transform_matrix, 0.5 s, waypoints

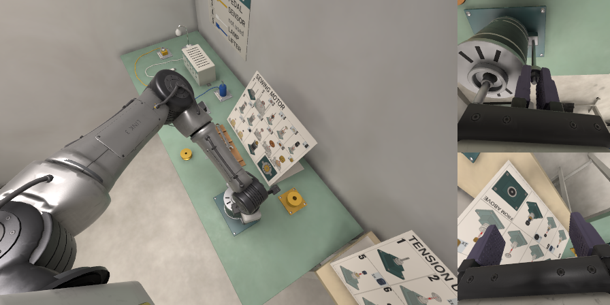R 326 -512 1108, 18 1 -98, -71 69 -13, 94. L 370 129 998, 0 -1 -100, -47 -88 1, 12. Base. Head 45 61. Camera 206 46 1731, 34 34 -88, 71 -71 0
right matrix: -0.675 -0.715 0.182 0.326 -0.726 0.688 0.007 -0.512 -0.130 -0.127 -0.983 1.108; gripper: 0.094
left matrix: 0.885 -0.466 -0.002 0.370 -0.466 -0.885 -0.007 0.129 0.001 0.007 -1.000 0.998; gripper: 0.012
base: 0.000 0.000 0.000
head: 0.787 1.066

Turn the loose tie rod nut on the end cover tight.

left matrix: 0.352 -0.936 0.000 0.371 -0.936 -0.352 -0.001 0.129 0.001 0.000 -1.000 0.998; gripper: 0.000
